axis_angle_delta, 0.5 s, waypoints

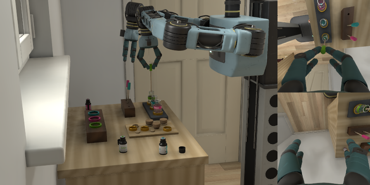R 468 -234 201, 17 -1 -99, 9 100 0, 112, tips 19 -66 131, 19 66 131, -19 66 131, -19 -66 131. L 392 -78 187, -6 0 -100, 99 -13 -6, 6, tips 18 10 131, 19 -12 132, -19 -24 131, -19 24 131. Base. Camera 684 1572 522, -14 -95 -26, -99 15 -3

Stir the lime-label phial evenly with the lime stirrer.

right position: 0.0 0.0 0.0
left position: -0.1 0.5 -5.1; rotation: 0.96 0.28 0.00 7.5; gripper: 0.0; thumb: 0.0 -1.1 -0.5; index: 0.0 1.7 -0.7; middle: 0.0 0.0 0.0; ring: 0.0 0.0 0.0
base: 0.0 0.0 0.0
